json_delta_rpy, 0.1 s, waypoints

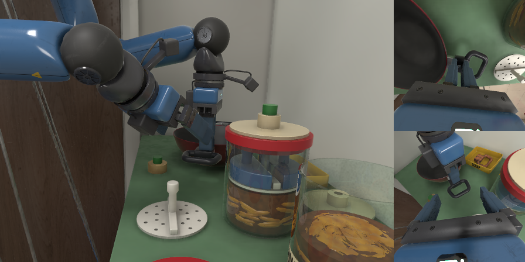R 356 -136 130, 64 50 -58, 62 -79 0, 94. L 427 -61 82, 0 0 -100, -45 -89 0, 14. Base. Camera 239 -651 252, 26 94 -23, 96 -26 3

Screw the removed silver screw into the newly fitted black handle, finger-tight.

{"right": {"position": {"x": 0.1, "y": 0.4, "z": -0.4}, "rotation": {"roll": -0.2, "pitch": 0.1, "yaw": 0.3}}, "left": {"position": {"x": -2.6, "y": 1.2, "z": 0.6}, "rotation": {"roll": -0.1, "pitch": 0.3, "yaw": 27.2}}, "base": {"forward": 0.8, "left": 0.1, "turn_left": 0.0}}
